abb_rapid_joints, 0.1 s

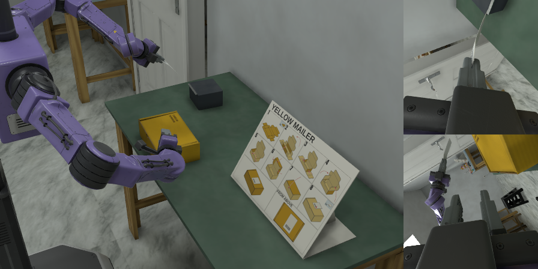R joints 53 79 88 110 17 -44 -12, 439 -184 175, 31 93 -18, -32 -7 -94, 30. L joints 102 45 61 110 -117 -94 29, 606 253 234, 71 40 -58, -64 2 -77, 0. Torso joints 788. Base. Camera -39 -1449 1091, 36 75 -56, 90 -44 -1
T_ROB_R: MoveAbsJ [53.4,78.9,88.2,109.9,17.1,-44.3,-12.4], vmax, fine, tool0;
T_ROB_R: g_MoveTo 29.8;
T_ROB_L: MoveAbsJ [101.5,44.8,60.6,110.0,-116.8,-94.3,28.8], vmax, fine, tool0;
T_ROB_L: g_MoveTo 0.2;
Set_torso [787.6];
Set_base [0.0,0.0,0.0];

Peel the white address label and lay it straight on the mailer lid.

T_ROB_R: MoveAbsJ [56.8,77.3,87.3,108.6,9.3,-44.3,-8.0], vmax, fine, tool0;
T_ROB_R: g_MoveTo 0.0;
T_ROB_L: MoveAbsJ [100.8,42.1,60.9,110.7,-115.5,-97.3,32.8], vmax, fine, tool0;
T_ROB_L: g_MoveTo 0.0;
